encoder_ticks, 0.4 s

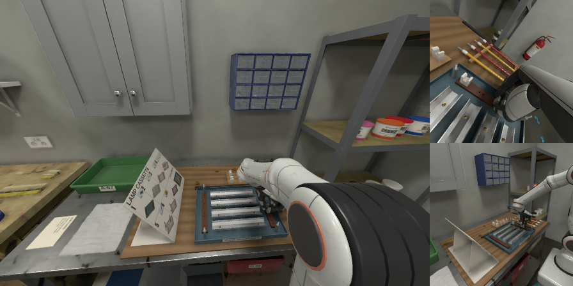R joints 4 2 123 -63 70 90, 496 -160 62, 0 0 -100, 3 -100 0, 15, tips 21 47 176, 33 83 178, 8 83 178, -15 60 80, -31 59 72. Torso joints 435. Base. Head -5 28. Camera 32 149 680, 88 -7 -46, -8 -100 0
2093,2073,3445,1330,2844,3071,15,21,47,176,33,83,178,8,83,178,-15,60,80,-31,59,72,435,0,0,2048,1995,2362

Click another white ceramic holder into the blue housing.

2093,2074,3445,1330,2843,3072,26,21,43,176,33,90,178,9,89,177,-13,56,86,-30,56,81,435,0,0,2048,1995,2362
